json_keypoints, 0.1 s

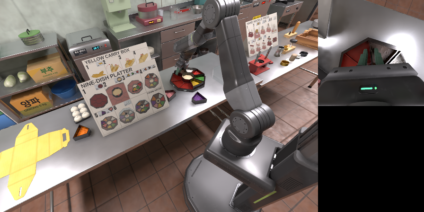R 607 -300 42, 34 0 -94, 0 -100 0, 20. Base. Camera 95 496 670, 47 -51 -72, -78 -63 -7
{"arm": {"points": [566.0, -300.2, 154.8, 607.0, -280.3, 42.0, 607.0, -320.2, 42.0]}, "base": [0.0, 0.0, 0.000]}

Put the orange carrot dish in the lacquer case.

{"arm": {"points": [565.7, -300.1, 162.2, 606.7, -280.4, 49.3, 606.8, -320.4, 49.5]}, "base": [-0.1, 0.1, 0.000]}
